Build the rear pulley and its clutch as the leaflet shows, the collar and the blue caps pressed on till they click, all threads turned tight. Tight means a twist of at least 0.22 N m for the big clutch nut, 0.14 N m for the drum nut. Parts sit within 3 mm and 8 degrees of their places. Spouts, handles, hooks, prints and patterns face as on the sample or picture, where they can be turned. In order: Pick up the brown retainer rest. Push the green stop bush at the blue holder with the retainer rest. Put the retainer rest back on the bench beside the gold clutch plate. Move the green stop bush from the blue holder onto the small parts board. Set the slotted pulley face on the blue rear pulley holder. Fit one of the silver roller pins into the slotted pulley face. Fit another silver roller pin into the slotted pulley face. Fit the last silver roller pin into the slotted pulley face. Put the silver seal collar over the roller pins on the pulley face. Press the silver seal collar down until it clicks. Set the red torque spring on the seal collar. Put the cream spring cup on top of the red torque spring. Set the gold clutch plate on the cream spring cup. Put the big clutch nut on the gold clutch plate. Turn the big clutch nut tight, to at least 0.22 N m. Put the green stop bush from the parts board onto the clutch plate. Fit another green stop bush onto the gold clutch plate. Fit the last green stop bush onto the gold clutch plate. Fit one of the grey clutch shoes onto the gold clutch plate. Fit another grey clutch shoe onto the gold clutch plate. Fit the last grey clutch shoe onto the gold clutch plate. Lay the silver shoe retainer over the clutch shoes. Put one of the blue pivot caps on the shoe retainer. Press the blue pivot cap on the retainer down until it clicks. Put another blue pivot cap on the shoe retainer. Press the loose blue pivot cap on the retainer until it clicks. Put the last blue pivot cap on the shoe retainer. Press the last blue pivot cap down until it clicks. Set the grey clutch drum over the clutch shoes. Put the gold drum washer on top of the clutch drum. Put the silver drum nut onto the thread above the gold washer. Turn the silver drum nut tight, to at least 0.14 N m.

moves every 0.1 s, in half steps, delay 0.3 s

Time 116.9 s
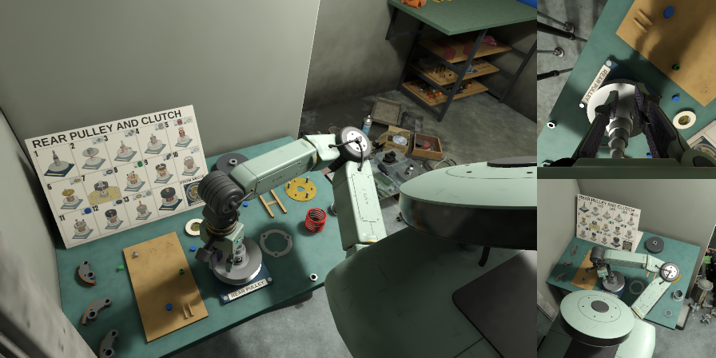C546 R487692366500600500408499539035e560645419

R512500493499480498500
R507502496498488499500
hold
hold
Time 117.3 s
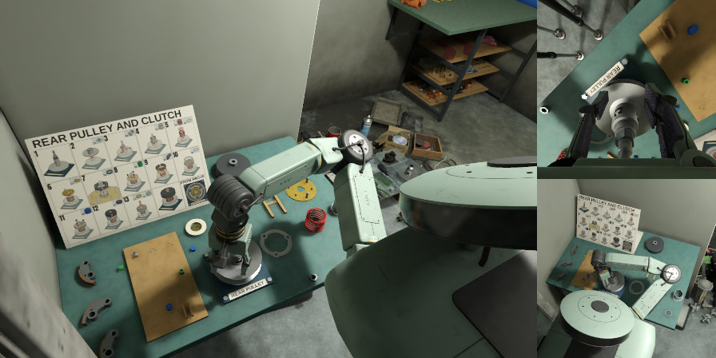C546 R492692364500600500402500518058e561647420

hold
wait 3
R502500507
R503500518
R504498528e528492498
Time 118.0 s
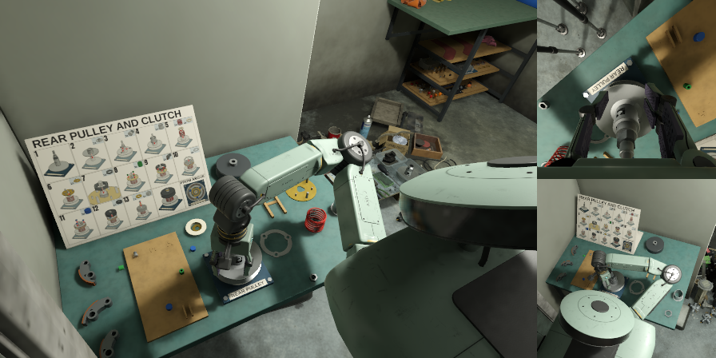C546 R492692364500600500401500515058e561648420

R506498535e540472491
R507500540
R507500540
R505500533
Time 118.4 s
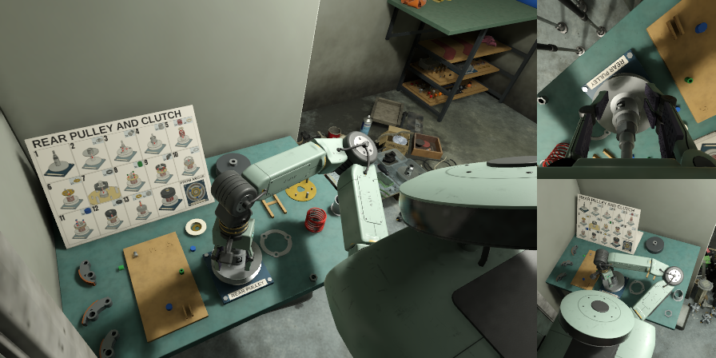C546 R493692369500600500401500515058e567646420

R503500524
R502500513502500499500
R501500504
hold
